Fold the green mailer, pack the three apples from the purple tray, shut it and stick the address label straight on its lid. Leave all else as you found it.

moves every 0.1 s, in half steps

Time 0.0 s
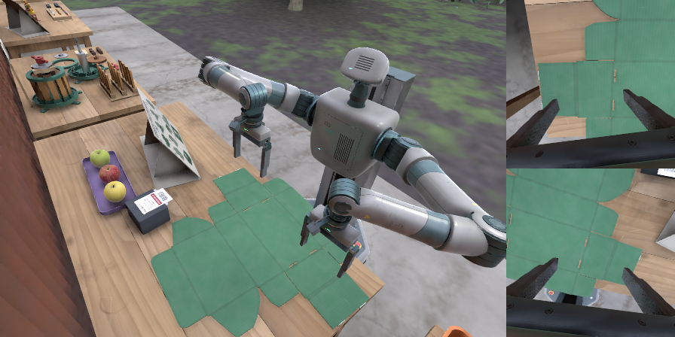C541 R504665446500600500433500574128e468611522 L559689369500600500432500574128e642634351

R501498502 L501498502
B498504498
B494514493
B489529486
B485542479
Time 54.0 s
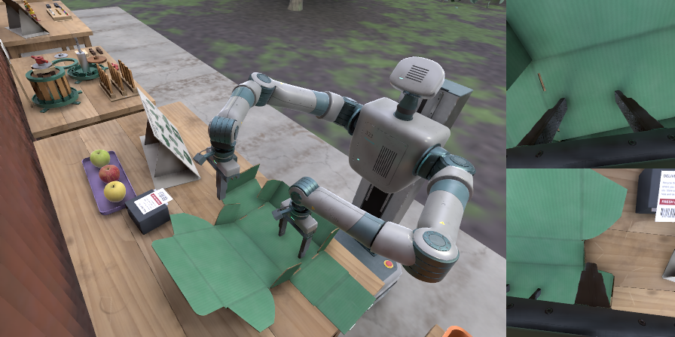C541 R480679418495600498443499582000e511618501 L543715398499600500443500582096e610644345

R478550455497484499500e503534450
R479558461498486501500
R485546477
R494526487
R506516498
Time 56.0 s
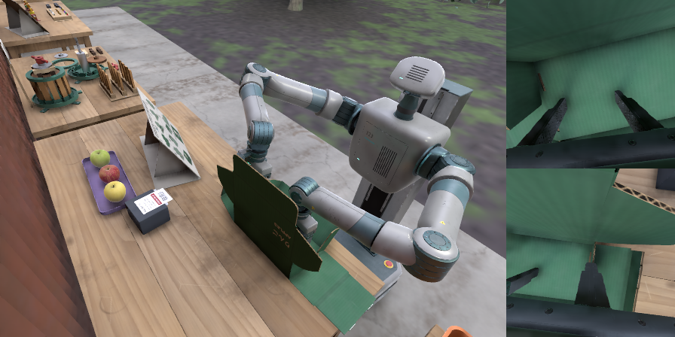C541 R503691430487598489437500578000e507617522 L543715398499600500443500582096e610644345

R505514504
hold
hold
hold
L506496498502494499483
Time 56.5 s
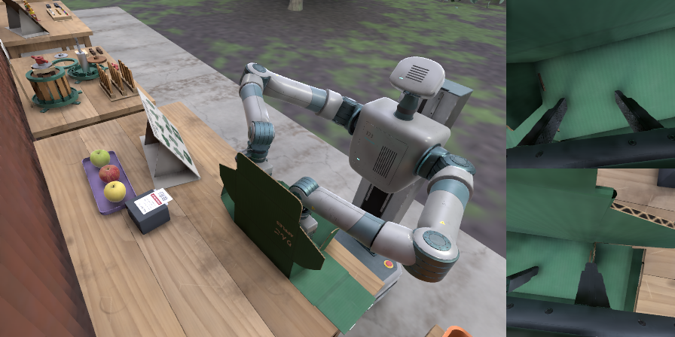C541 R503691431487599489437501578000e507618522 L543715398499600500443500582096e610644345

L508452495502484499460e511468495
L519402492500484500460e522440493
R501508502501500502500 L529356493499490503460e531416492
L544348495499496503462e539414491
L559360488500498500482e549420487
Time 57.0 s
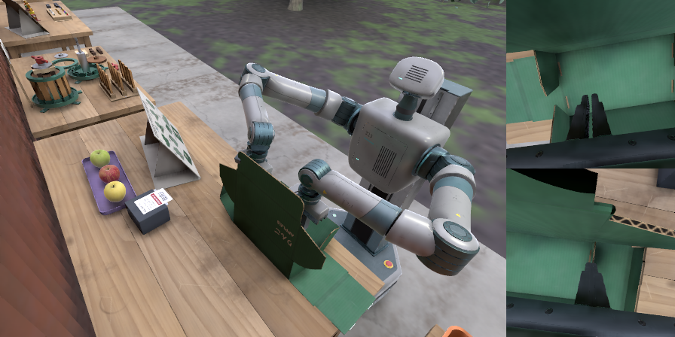C541 R503692430486598489437500578000e507617522 L548694396499600500437499577000e614632344

L586394477
L608430468
L614472466
L599504469
L565524479
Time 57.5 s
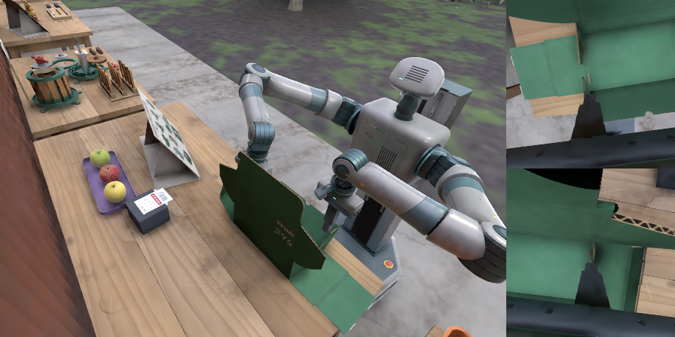C541 R503692430486598489437500578000e507617522 L568683391499600500437499577000e631625336

L533530488
L507524493
L489518490
L476518482
L465522473
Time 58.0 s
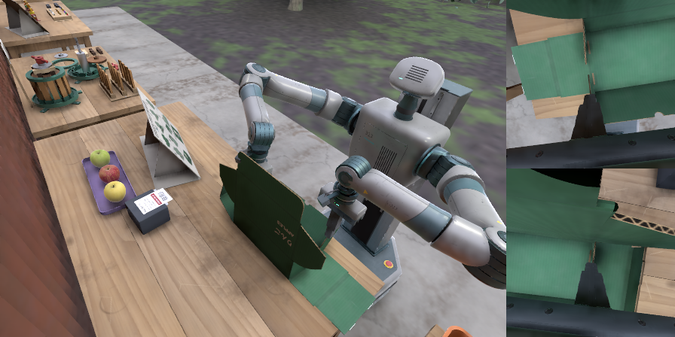C541 R503692430486598489437500578000e507617522 L568686388499600500436499577000e634628334

L459526467
L454530463
L454534463
L456538466
L466540474
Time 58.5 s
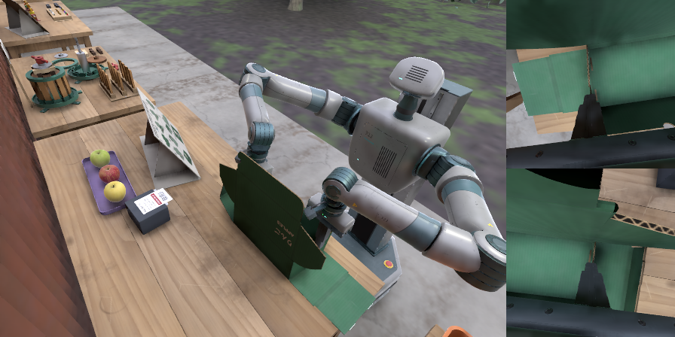C541 R503692430486598489437500578000e507617522 L559691380499600500436500577000e631631335

L477538484
L486534497
L490530507
L492524510
hold
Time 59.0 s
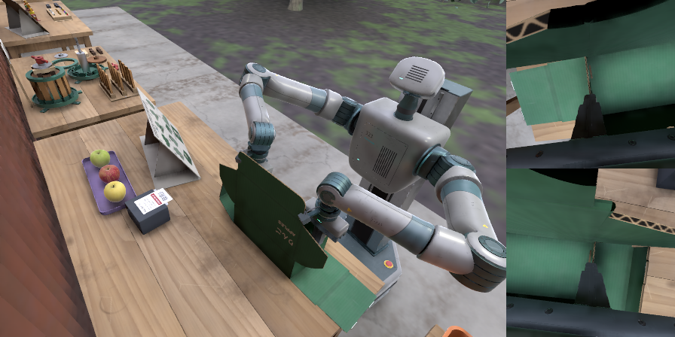C541 R503692430486598489437500578000e507617522 L556693379499600500436499577000e629633335

hold
L498524501
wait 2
R492466503504498492500
R487422506510496486500
R490376514512496482500e521450484
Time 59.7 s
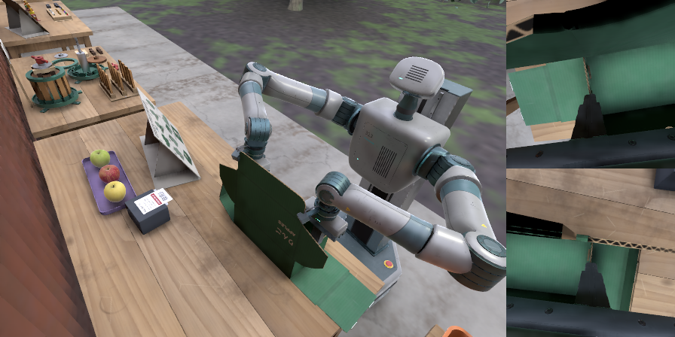C541 R501685431490599492436500577000e508616522 L555693380499600500436499577000e628634336

R501360528516496480500
R496380553511498481500
R478416576504498481510
R451460604495500482508
R430492620489500483500e487538619
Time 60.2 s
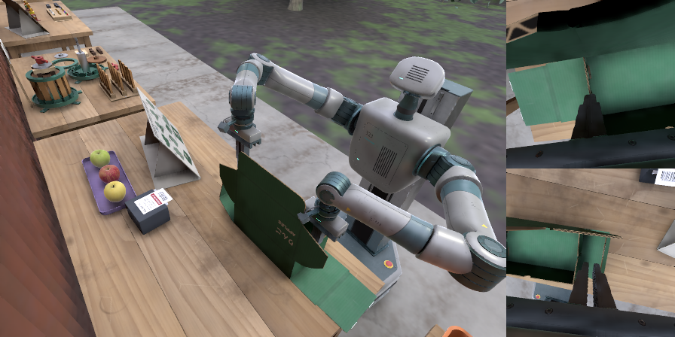C541 R497666445504600495435506576006e510610528 L556693380499600500436499577000e628634336

R422514623485500484503e490550626
R428532612480500484524e492558620
R455568573475500480500e488578599
R481600534469500475530e486590576
R497612509460500464500
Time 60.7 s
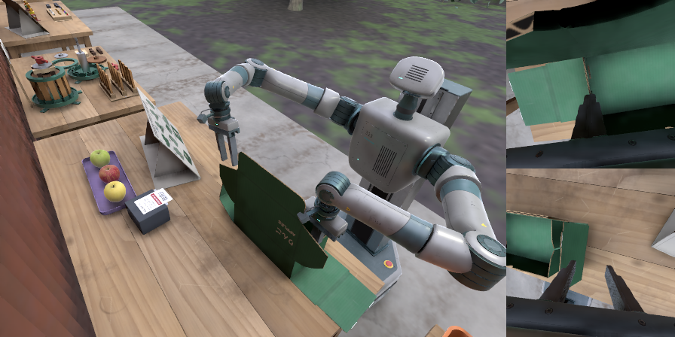C541 R486678461519596478437529573060e507623551 L555693380499600500436499577000e628634336

R500604500447500456522
R525592469437500448500
R556580432434502447495
R580548402449502459500e492586503
R585512396470502476495 Le497508499
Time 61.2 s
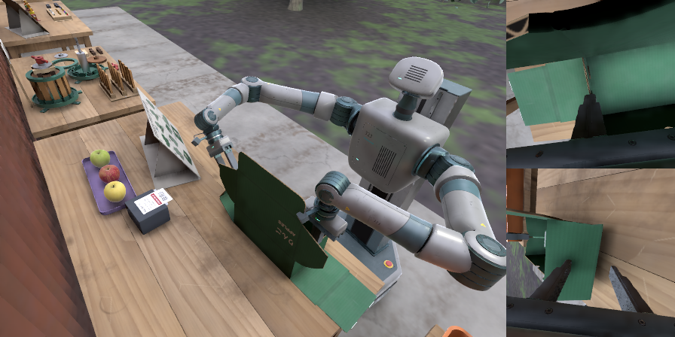C541 R494694451547569445455572553070e506647562 L555693380499600500436499577000e628634336

R571486415496500498500e488492460
R554476436516500513496e489458450
R542478451531500525500
R539480453541500533496
R539486453546500537500
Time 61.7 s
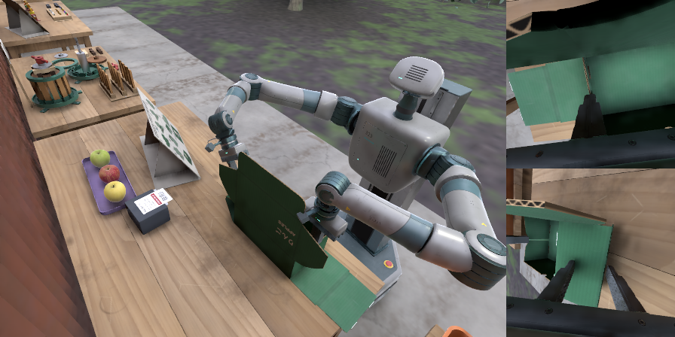C541 R505690439538581456447558562062e504639552 L555693380499600500436499577000e628633336

R537490454544500538500
R526496466533500529500
R516498480
hold
hold
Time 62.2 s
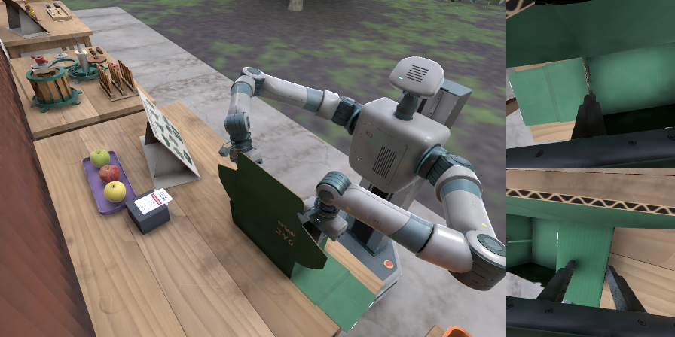C541 R509690434524593472440537571063e504627537 L555693380499600500437499577000e628633336

hold
hold
R506512491500500514500
R508526483498502530496e506476494
R500536471491504549500
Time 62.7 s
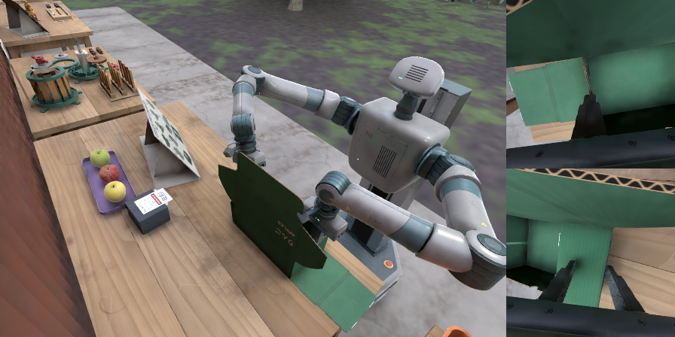C541 R510692433515595471437531571059e504625537 L555693380499600500436499577000e628633336

R490542463483504559500
R476542463477504563500
R466542467473506565491
R459536474473510565500
R457532478475512567490
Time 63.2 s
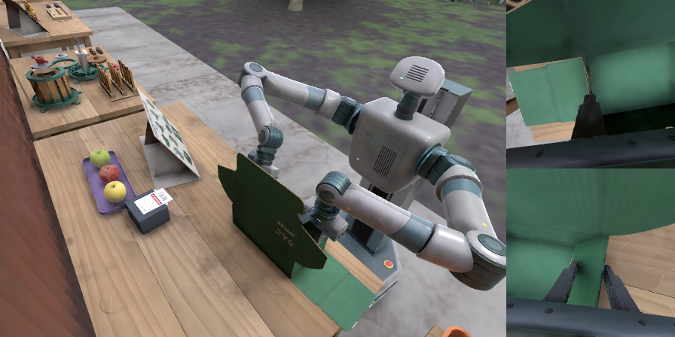C541 R504700427471586458431512571042e505622536 L555693380499600500436499577000e628633336

R458528487479514559486
R465524494486514548478
R472522501491512530500
R481526503
R483526504499504506500
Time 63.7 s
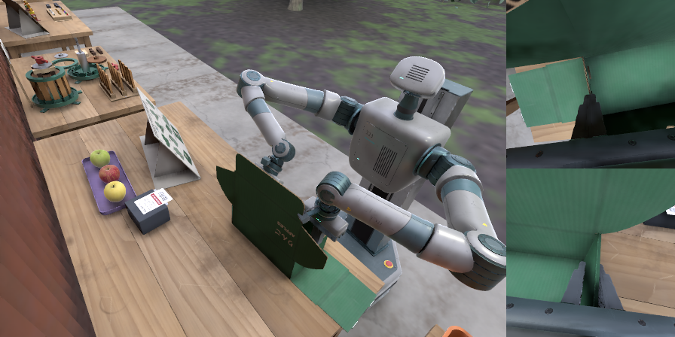C541 R499704426447571453434501575021e503628531 L555693380498600500436499577000e628633336

R487522506
hold
hold
hold
hold
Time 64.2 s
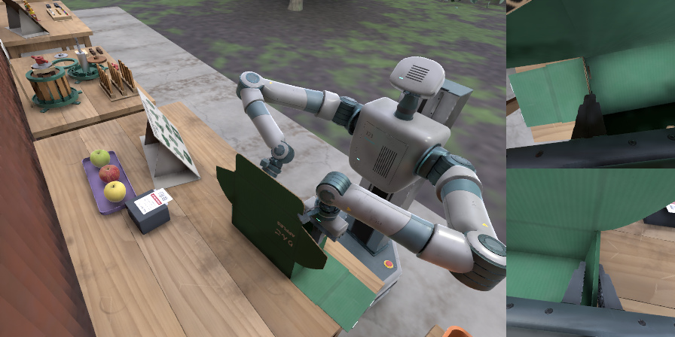C541 R499706426447570453434501575020e503630531 L555693380498600500436499577000e628633336

hold
hold
hold
hold
hold
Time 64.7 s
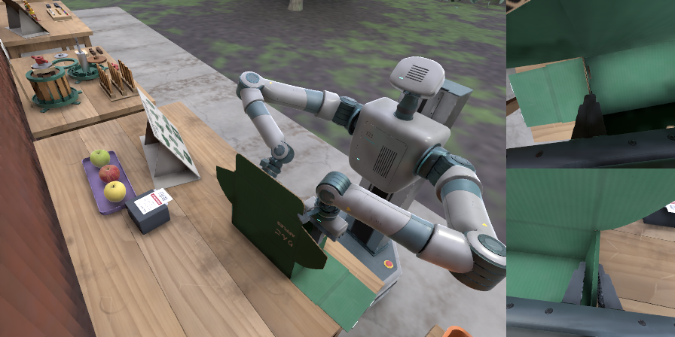C541 R498706426447570453434501575020e503630531 L555693380499600500436499577000e628633336

hold
R495504503503502501496
hold
R495502503503502501496
hold
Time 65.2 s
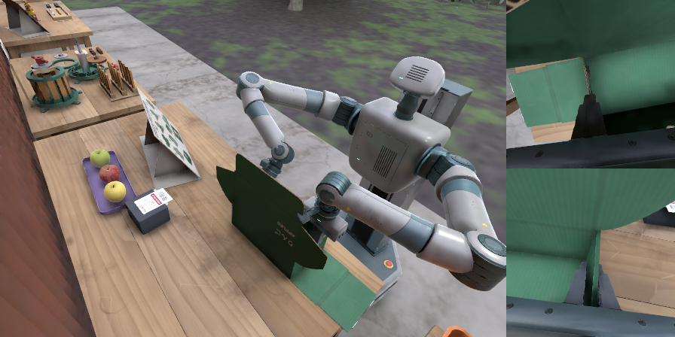C541 R498706426447570453434501575016e503630531 L555693380499600500436499577000e628633336

R493502504503502501496
hold
R494506502503502501496
R489518498503498501500
R487530494501498502497e497514492
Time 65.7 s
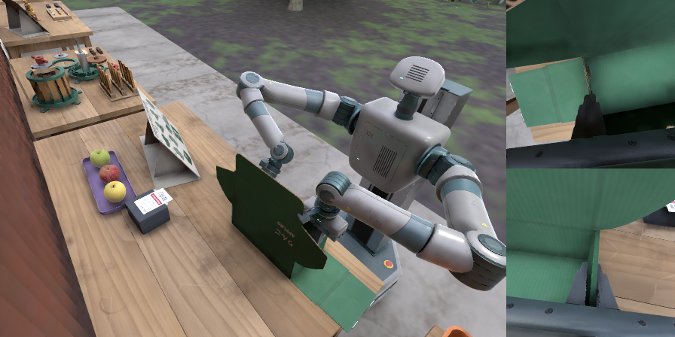C541 R498707426447571453434501575012e503631532 L555693380498600500436499577000e628633336

R487540494e495524492
R489544498503500501497e495526489
R491550497502500499497e493532493
R491550497500500500497
hold
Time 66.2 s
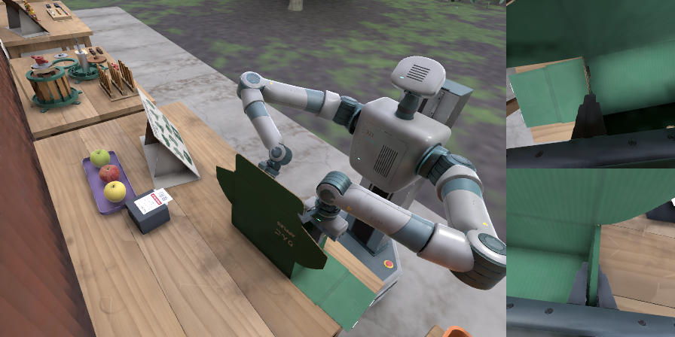C541 R498709426449573455434500575011e503631531 L555693380498600499436499577000e628633336

hold
R486538493496500508497
hold
hold
R485538491493498507503 L507486496502496496500
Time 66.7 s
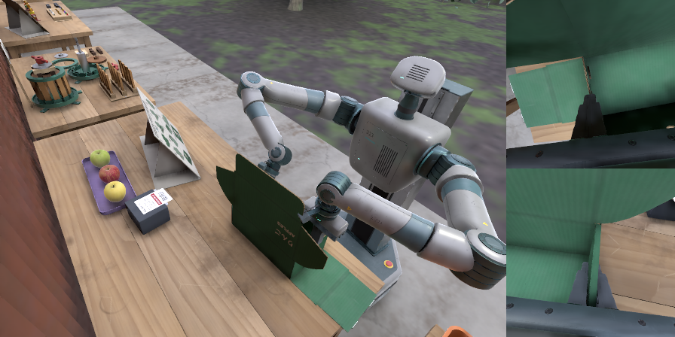C541 R498710427450574455434500575010e503631530 L555693380498600499436499577000e628633336

L517454486502492496500
L546450453
L573466418500494500500e593490463
R484536494 L597494389e627508450
R484538494 L606512378e640520451
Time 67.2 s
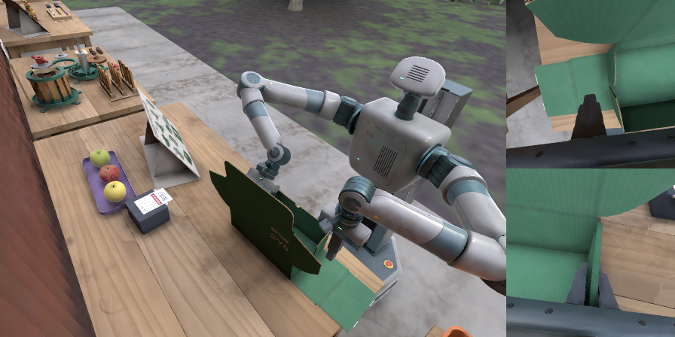C541 R498710426452575455433501574014e503630531 L568687366499600500433499574000e641631331

L605528376e642532457
L601544381e636540466
L597566389
L588586397
R483532497 L572606417
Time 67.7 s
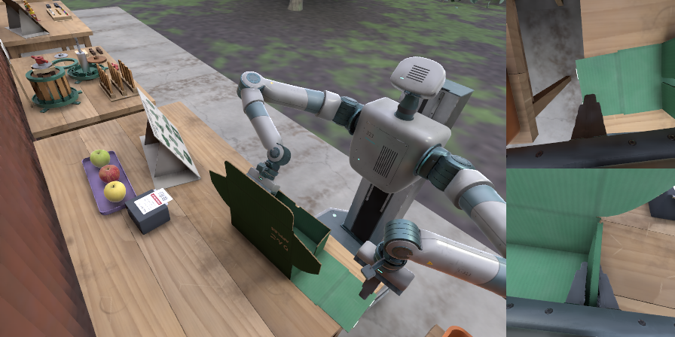C541 R498710426452575455432501574014e503630531 L589699343499600500433499574000e669640324

R483528497 L554614436
R483526497 L531602463
L513576484
L493544507
L482516519e478500500
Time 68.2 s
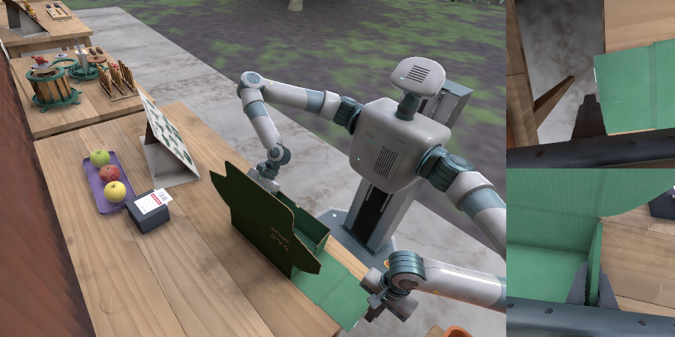C541 R498710426452575455433501574014e503630531 L594716338499600500433499574000e678649323

L478486521e478488500
L485460517e484476501
L483440518
L479426526
L471422533
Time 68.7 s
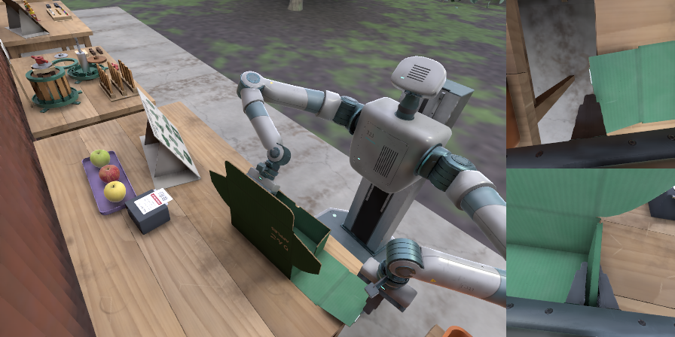C541 R498710426452575455433501574014e503630531 L592707340500600499433501574000e674645323

L464426540
L458434549
L458446549
L481466522
L513492484
